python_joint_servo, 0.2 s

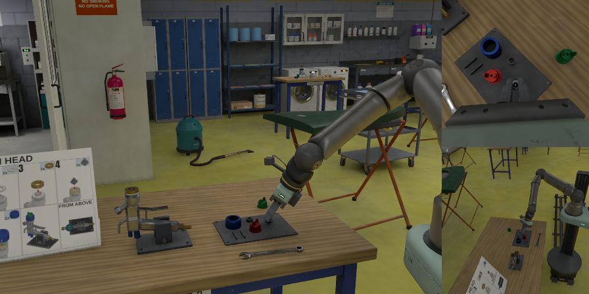R joints 100 66 63 124 64 -35 61, 413 -347 883, 47 -18 -86, -36 -93 0, 11. Torso joints 591. Base. Camera 490 720 1383, 5 -96 -26, -100 -5 -2
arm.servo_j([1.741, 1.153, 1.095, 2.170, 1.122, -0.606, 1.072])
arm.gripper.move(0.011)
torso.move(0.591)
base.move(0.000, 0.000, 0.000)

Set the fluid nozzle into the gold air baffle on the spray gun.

arm.servo_j([1.742, 1.131, 1.104, 2.175, 1.148, -0.600, 1.066])
arm.gripper.move(0.000)
